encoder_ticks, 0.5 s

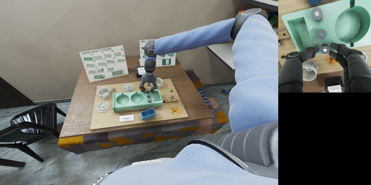R joints 98 47 -116 113 -70 -2 90, 675 -278 915, -1 0 -100, 43 90 0, 32, tips 0 -28 176, 15 27 178, -15 26 178. Torso joints 780. Base. Head -18 50. Camera 131 -30 1591, 61 -19 -77, -30 -95 0
3164,2582,730,3336,1255,2020,3070,32,0,-28,176,15,27,178,-15,26,178,780,0,0,2048,1848,2613

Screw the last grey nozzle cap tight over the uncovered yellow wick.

3164,2581,731,3334,1252,2021,3079,15,0,-20,176,15,18,178,-15,18,178,780,0,0,2048,1847,2613
